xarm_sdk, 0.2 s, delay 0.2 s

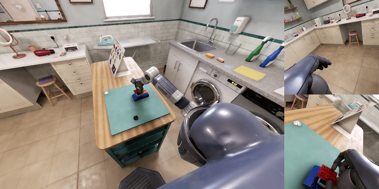R 570 -314 85, 1 10 -99, 100 -9 0, 17, tips 17 23 108, 17 64 109, 6 45 63, -10 43 56, -22 42 51. L 234 390 245, 35 -17 -92, -79 -58 -19, 96, tips 15 12 123, 21 -106 124, 4 -106 125, -13 -107 122, -28 -104 102. Base. Head -33 45. Camera 100 -44 590, 59 -39 -71, -55 -84 0
right.set_servo_cartesian([570.1, -314.2, 85.4, 179.8, -5.8, 85.0])
right.set_gripper_position(150)
right.move_thumb(16.9, 22.9, 107.8)
right.move_index(17.5, 64.5, 109.1)
right.move_middle(6.4, 45.2, 62.6)
right.move_ring(-9.9, 42.9, 56.0)
right.move_little(-21.9, 41.6, 51.4)
left.set_servo_cartesian([233.6, 389.6, 245.4, -168.3, -19.9, -57.8])
left.set_gripper_position(850)
left.move_thumb(15.0, 12.0, 123.1)
left.move_index(21.1, -105.6, 124.2)
left.move_middle(4.0, -106.2, 125.3)
left.move_ring(-12.6, -106.9, 121.5)
left.move_little(-28.2, -104.4, 102.2)
base.move(0.0, 0.0, 0.0)
head.move(-33.2, 45.3)

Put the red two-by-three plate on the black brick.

right.set_servo_cartesian([569.7, -317.6, 79.1, 179.1, -9.4, 84.1])
right.set_gripper_position(15)
right.move_thumb(15.8, 26.8, 104.7)
right.move_index(19.2, 55.0, 104.3)
right.move_middle(6.4, 45.3, 62.5)
right.move_ring(-10.1, 42.4, 56.2)
right.move_little(-21.4, 41.1, 51.7)
left.set_servo_cartesian([233.7, 389.3, 245.5, -168.2, -20.0, -57.8])
